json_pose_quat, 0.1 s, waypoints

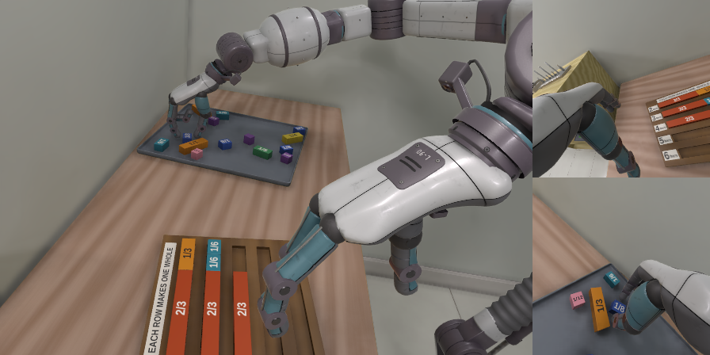R 802 -565 37, -1 0 -100, 100 -1 -1, 18, tips 22 31 153, 23 85 155, 9 54 93. L 650 233 262, 0 0 -100, -98 -18 0, 119, tips 22 14 152, 30 -130 154, 6 -130 154. Base. Camera 799 489 543, -19 -84 -51, -98 15 13
{"right": {"position": [0.802, -0.565, 0.037], "rotation": [0.002, -0.711, -0.703, 0.002], "gripper": 0.018, "thumb": [0.022, 0.031, 0.153], "index": [0.023, 0.085, 0.155], "middle": [0.009, 0.054, 0.093]}, "left": {"position": [0.650, 0.233, 0.262], "rotation": [0.002, 0.767, -0.642, 0.001], "gripper": 0.119, "thumb": [0.022, 0.014, 0.152], "index": [0.030, -0.130, 0.154], "middle": [0.006, -0.130, 0.154]}, "base": [0.000, 0.000, 0.000]}

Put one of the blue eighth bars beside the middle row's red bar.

{"right": {"position": [0.802, -0.565, 0.031], "rotation": [-0.001, -0.711, -0.703, -0.003], "gripper": 0.010, "thumb": [0.021, 0.036, 0.153], "index": [0.023, 0.080, 0.155]}, "left": {"position": [0.650, 0.233, 0.261], "rotation": [0.002, 0.764, -0.645, 0.001]}}
